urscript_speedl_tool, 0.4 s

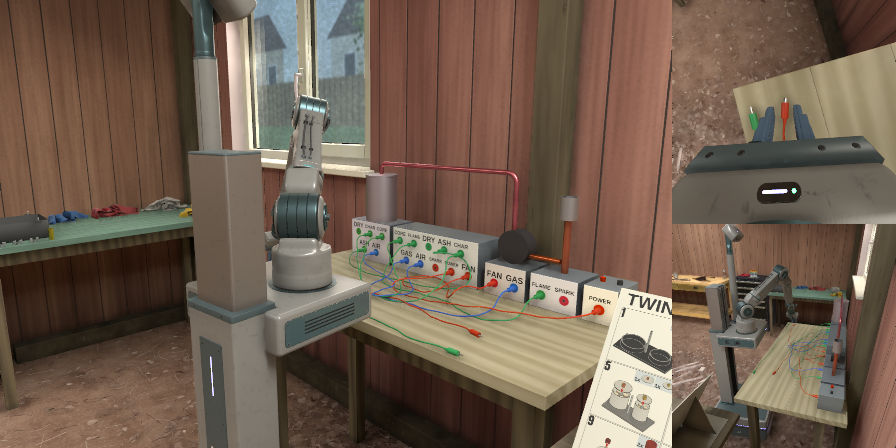R -220 476 1765, -24 87 44, 87 0 48, 26. Base. Camera 522, 0 19 98, 100 2 0

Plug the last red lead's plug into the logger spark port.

speedl(in_tool([-0.035, 0.001, 0.057, -0.11, 0.00, 0.19]), a=5)
rq_move(195)
set_base([0.000, 0.000, 0.000])
